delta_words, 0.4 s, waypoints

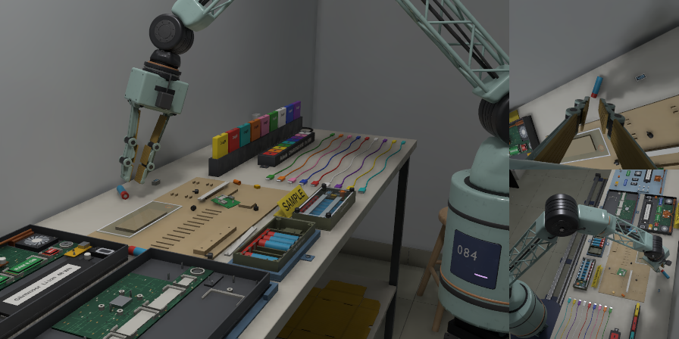R -281 410 1378, -26 95 -15, 78 30 54, 25. Base. Camera 1299, 1 28 96, 100 -2 0

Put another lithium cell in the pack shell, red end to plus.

R left 28 down 5 away 25 tipnear 2 cw 10 tipleft 1 B500500500
